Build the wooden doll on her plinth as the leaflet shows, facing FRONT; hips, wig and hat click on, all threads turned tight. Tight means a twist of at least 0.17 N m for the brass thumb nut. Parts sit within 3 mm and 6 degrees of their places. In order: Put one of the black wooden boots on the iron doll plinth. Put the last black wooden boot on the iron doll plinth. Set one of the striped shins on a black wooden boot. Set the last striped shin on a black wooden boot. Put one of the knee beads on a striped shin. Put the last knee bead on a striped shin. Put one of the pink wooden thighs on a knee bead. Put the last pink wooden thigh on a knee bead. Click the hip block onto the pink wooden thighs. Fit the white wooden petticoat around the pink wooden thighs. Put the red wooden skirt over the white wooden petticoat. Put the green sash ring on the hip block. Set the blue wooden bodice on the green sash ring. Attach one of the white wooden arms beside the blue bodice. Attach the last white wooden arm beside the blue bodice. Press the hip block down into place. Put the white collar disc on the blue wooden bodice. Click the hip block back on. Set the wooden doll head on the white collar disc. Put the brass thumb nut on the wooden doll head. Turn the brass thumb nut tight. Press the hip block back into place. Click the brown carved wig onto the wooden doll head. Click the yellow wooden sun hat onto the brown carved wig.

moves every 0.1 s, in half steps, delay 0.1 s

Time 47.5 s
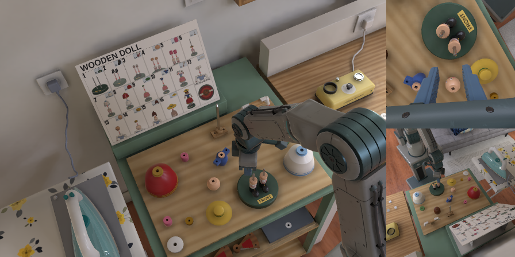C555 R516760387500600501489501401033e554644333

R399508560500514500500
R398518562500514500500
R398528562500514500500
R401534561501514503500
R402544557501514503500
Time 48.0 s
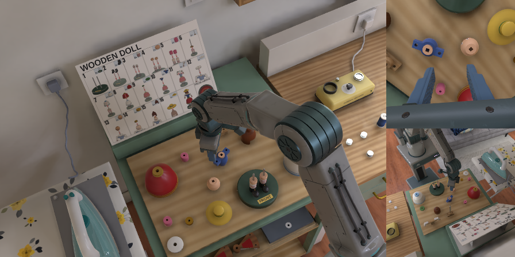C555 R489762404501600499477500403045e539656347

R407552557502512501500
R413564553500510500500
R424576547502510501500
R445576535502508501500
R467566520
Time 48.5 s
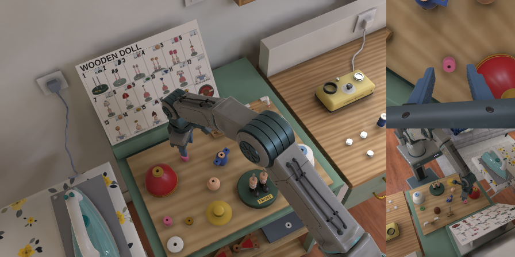C555 R468777417500600499467500406045e523678359

R485544509501502503500
R497522503
hold
hold
hold
R500518500
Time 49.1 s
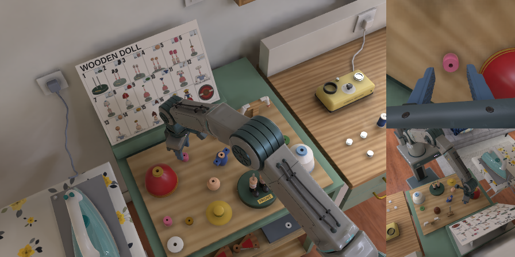C555 R465785419500600500466500406045e519687363

R500538500
R500550500501500498500
R500544500
R499526497
R500510500
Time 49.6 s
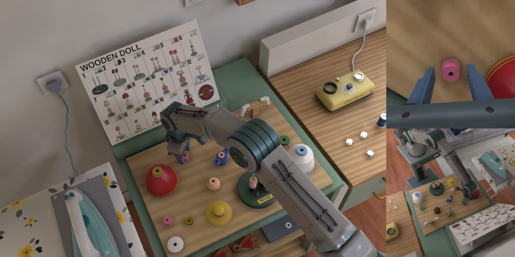C555 R464793419500600500466500406045e517691364

hold
R502500501500500500477
hold
hold
hold
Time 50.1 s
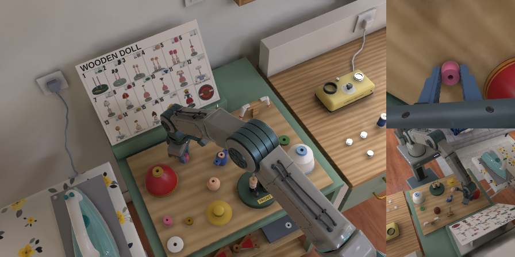C555 R465795419500600500466500406026e517692364

R500496500
R501478498500500500495
R504452495
R518424488
R535406480500502500500
R554404467
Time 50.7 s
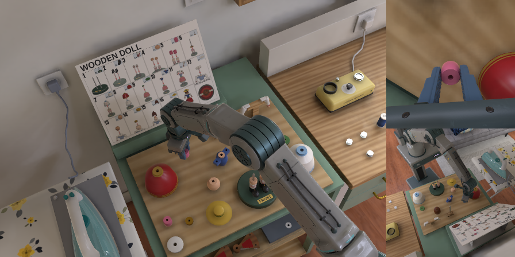C555 R467784417500600500466500406026e519686362

R567414458498504499500
R578426452498504499500
R585434450498504499500
R592442447498504499500
R593452443498504499500
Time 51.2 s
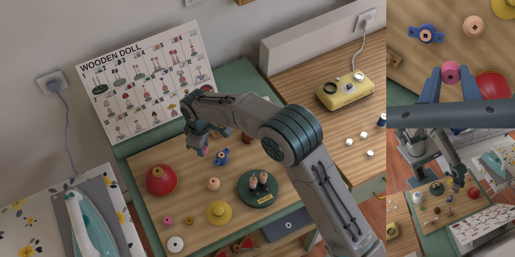C555 R485764406500600500463500407026e533663351

R596460442498504499500
R597468440500504500500
R598478441500506500500
R592488445
R573502458499504497500
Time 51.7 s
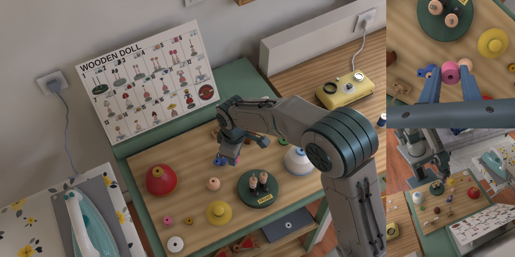C555 R509756392499600501459500409026e549646336

R550512472
R524516485
R510512493
R503508499
hold
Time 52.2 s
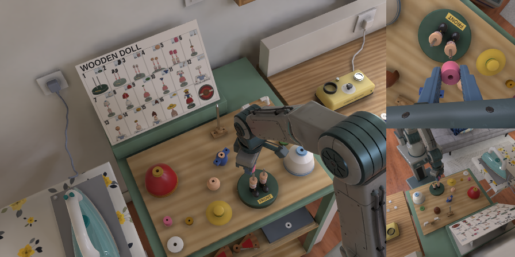C555 R518758386500600500458500409026e554643330

hold
hold
R510512493
R516522489
R515528491
R506528496
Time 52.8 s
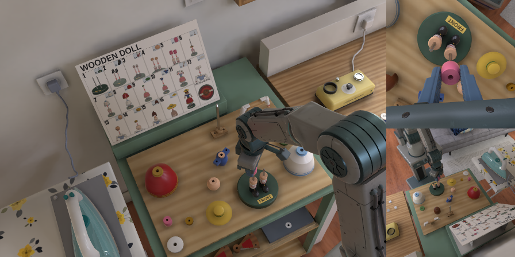C555 R520761385500600500458500409026e554643331

R500538500
R500546500
R500542500
R500530500
hold
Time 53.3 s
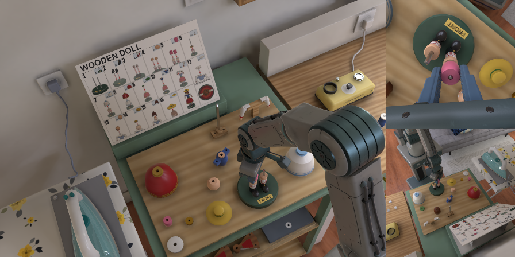C555 R520771385501600500458500409026e551646336

R500504500
hold
hold
R500500500499500502510
hold
hold
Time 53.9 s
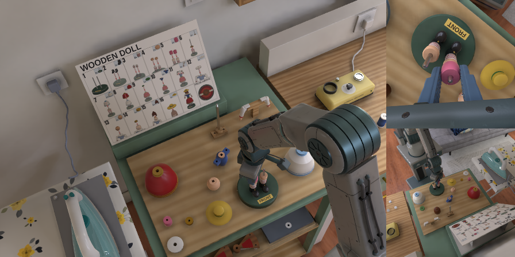C555 R520772385500600500458500409036e551647337

hold
R500488500
R500464500
R493442497500502500500
R477432492500504500500
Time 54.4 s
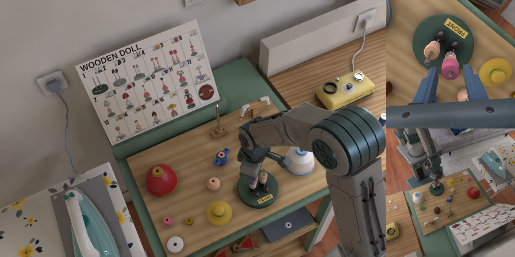C555 R520770385500600500458500409036e552646336

R451444483501510498500
R418462472501516498500
R394484464500520500509
R384500460500520500500
R384514460500520500500
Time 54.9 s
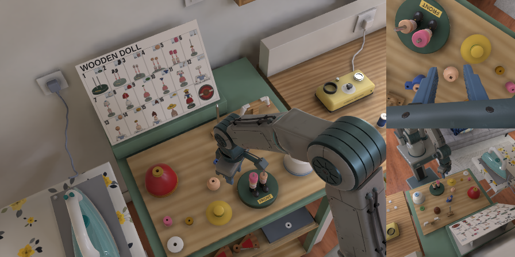C555 R503758379500600500447500415036e550643329

R386522460500520500500
R386530460499522502500
R388536461499520502500
R392544463499520502500
R395552464500518500500
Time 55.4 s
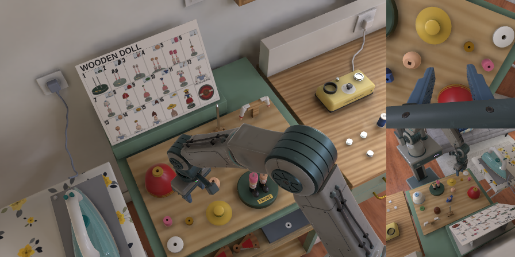C555 R474765369500600500433500426045e533651330

R405562467502518501500e417554494
R417574470502516501500e419560495
R438576477501512503500e435556499
R464566488
R485544495499502502500
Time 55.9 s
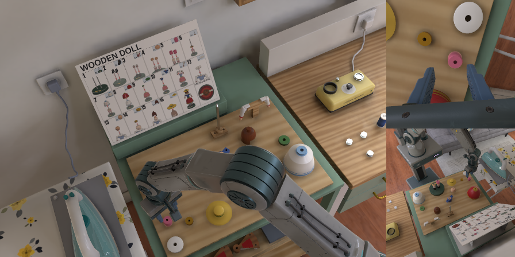C555 R453781361500600500423500436045e513665330

R496520498
hold
hold
hold
R501518503
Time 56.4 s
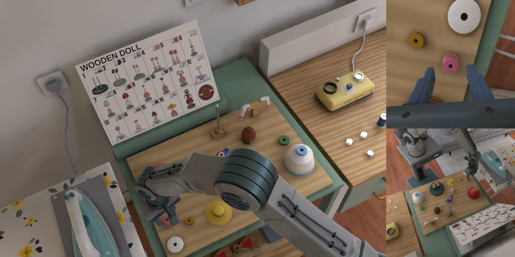C555 R452785361500600500423500436045e510668331

R501538503
R499550502
R500544500
R500526500
hold
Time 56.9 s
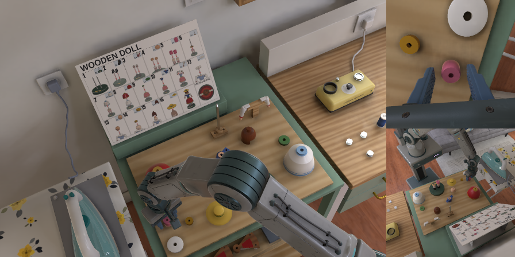C555 R452795361500600500423500436045e507673333

hold
R501498498500500500477
hold
R500500500
hold
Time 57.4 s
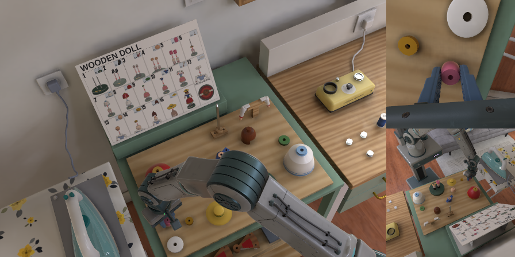C555 R452795361500600500423499436026e506673333

R502496501
R504476502500500500495
R507450503
R522422510502494501500
R544406515501486498500
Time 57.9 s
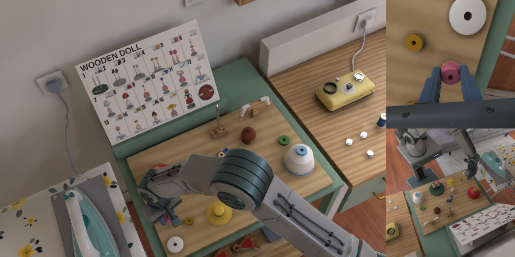C555 R453788362500600500423499436026e508671332

R566406523500480500500
R581416529498476499500
R595428533498472499500
R598436535499470497500
R604446537501468498500
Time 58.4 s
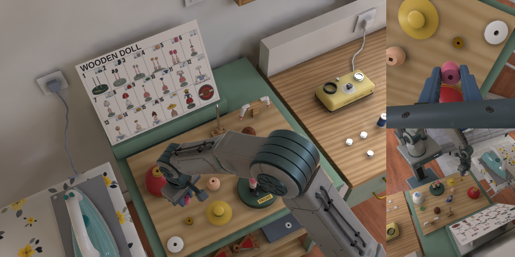C555 R472767368499600500438500422026e527655331

R606454538500468500500
R609462540500468500500
R611466541498466499500
R611472541498466499500
R613480541498466499500
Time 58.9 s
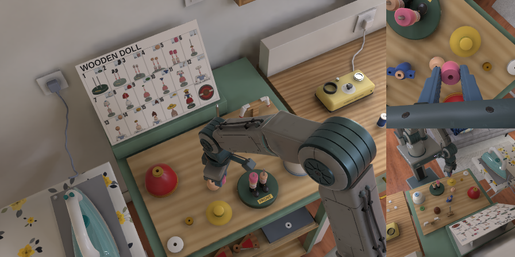C555 R499757378499600500463500407026e546645330

R613490541501466498500
R606500538501468498500
R583512530500474500500
R556520521500482500500
R528520510
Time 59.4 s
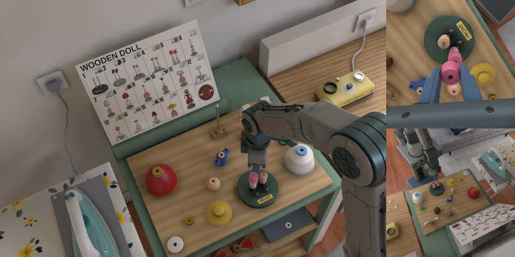C555 R524756387499600500488500401026e558642329

R512516503501496498500
hold
hold
hold
R507512503
R515524506
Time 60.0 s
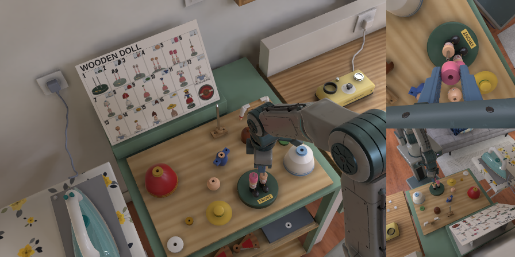C555 R526759388500600500491500400026e559642331

R515530505
R506528501
R501536498
R500546500
R500542500
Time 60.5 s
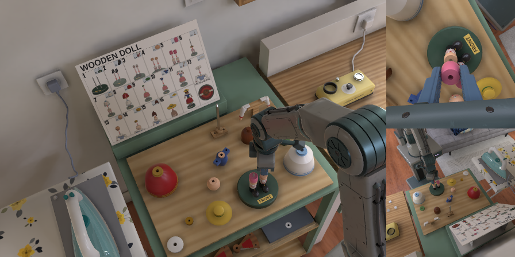C555 R529766389500600500491500400026e557644335

R500530500
R500514500
hold
hold
R500500500499500502510
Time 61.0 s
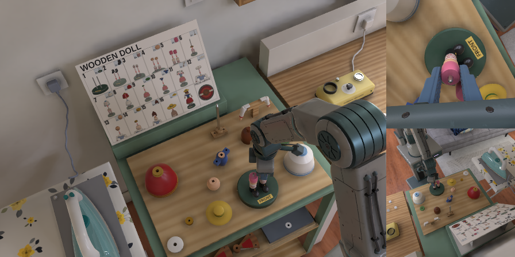C555 R529773389500600500491500400026e555647340

hold
R500500500500500500500
hold
R500496500
R500476500
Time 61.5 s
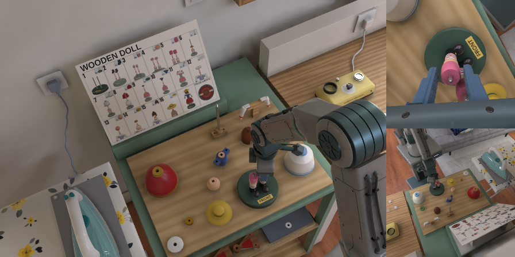C555 R528773389500600500491500400036e556647340

R499450502500502500500
R492422514500508500500
R482408531500516500500
R467412555500528500500
R456426575500540500489
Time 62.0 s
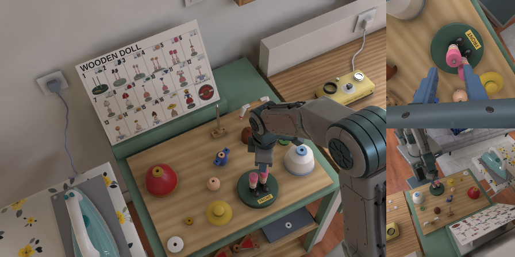C555 R527759391500600500486500401036e558643333

R447442590500550500500
R442454597500554500500
R440464600500554500500
R437474601500554500500
R438484604500556500500
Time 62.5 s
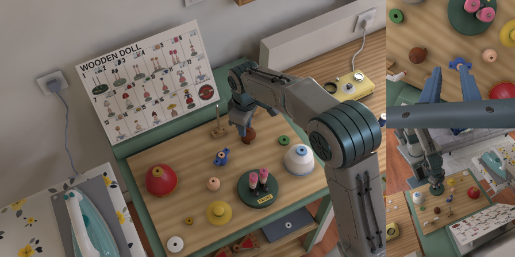C555 R514744413500600500447500415025e551649342

R438492606500556500500
R439506604502556501500
R443520595503552499500
R458534569502538501500
R476538540502522501500
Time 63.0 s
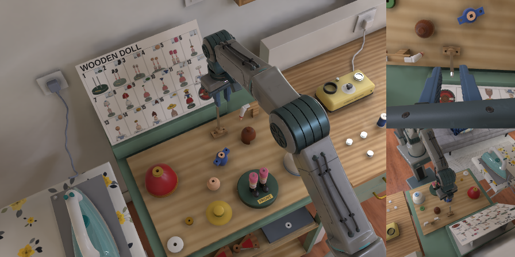C555 R499743438500600500414500449025e537669361

R491524516
R496508505
R500502500500500500500
hold
hold
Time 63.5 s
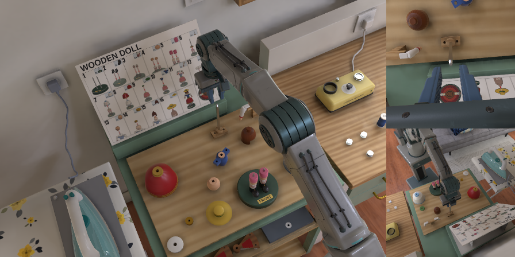C555 R495748444500600500409500458025e534677366

R500516500
R499536497
R499564497
R498580499
R500590500
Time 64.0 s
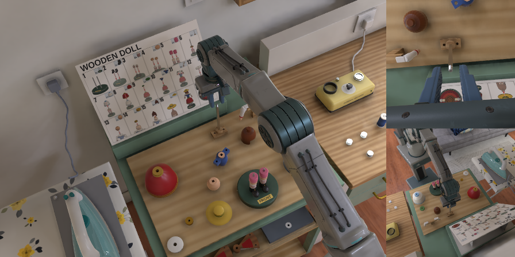C555 R495754443500600500409500458025e534678367

R500588500
R501568498
R501548498
R500522500
R500508500
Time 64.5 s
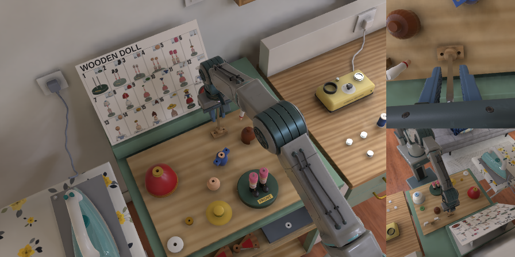C555 R495773443500600500409500458025e532684370

hold
R500500500500500500475
R500500500
hold
hold
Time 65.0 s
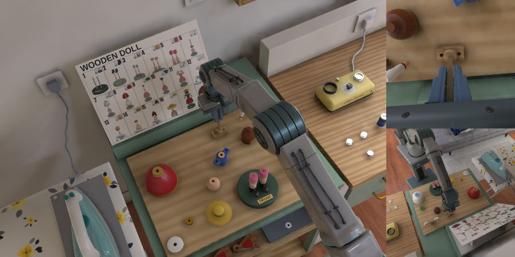C555 R495774444500600500409500458007e531684370

R500496500
R500478500
R501452498
R508422486
R515404472
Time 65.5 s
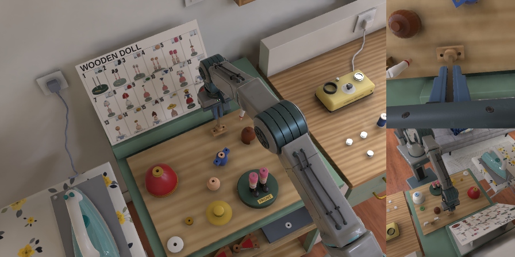C555 R495768443500600500409500458007e532683369

R526400450
R536410435
R543424423
R547434414
R550444408
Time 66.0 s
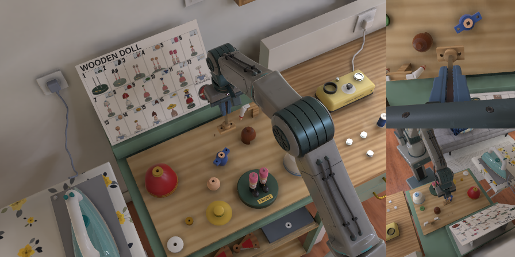C555 R503747428499600500409500458007e539663355

R551450405
R553460401
R554468399
R555480402
R552490407
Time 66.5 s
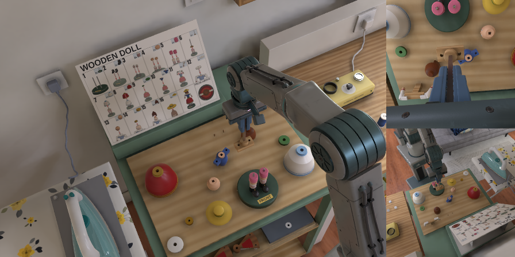C555 R516736404499600500409500458007e551645334

R540502426
R526512450
R513516475
R506514492
R502506496
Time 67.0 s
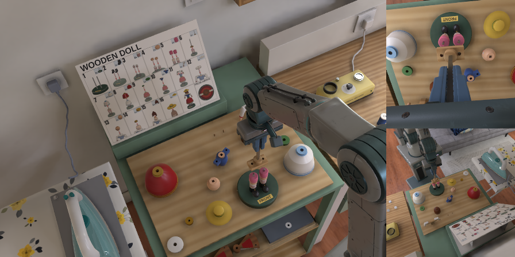C555 R524738390500600500409500458007e560639321

hold
R500500500
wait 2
R503510488
R506520476
R505524478
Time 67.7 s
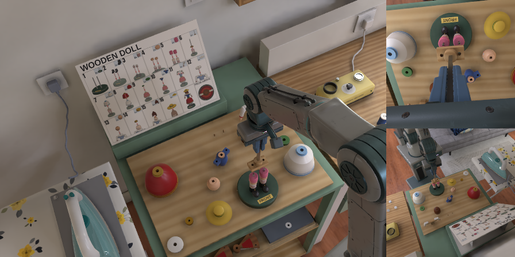C555 R524739389500600500409500458007e560639321

R501524492
R500522500
R502520501
R502516501
R500516500
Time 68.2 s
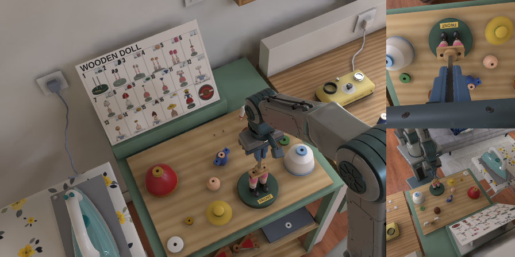C555 R525745387500600500409500458007e559639322

R500518500
R500524500
hold
hold
R500516500
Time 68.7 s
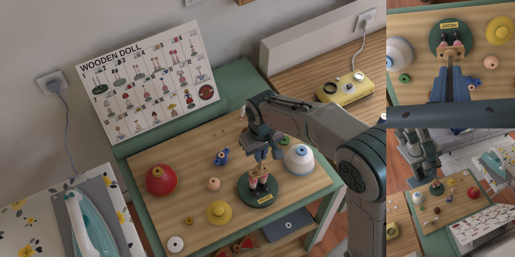C555 R525746387500600500409500458007e559640322

R500510500
R500506500
R500500500
hold
hold
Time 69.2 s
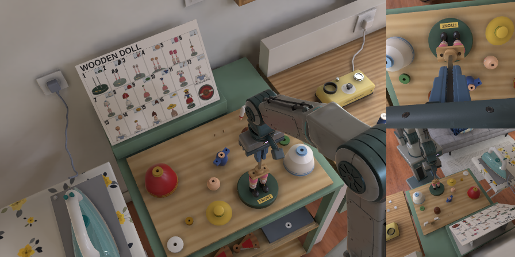C555 R525746387500600500409500458007e559640322

R500498500
R500496500
hold
hold
R500500500
hold
hold
hold
R500500500500500500510
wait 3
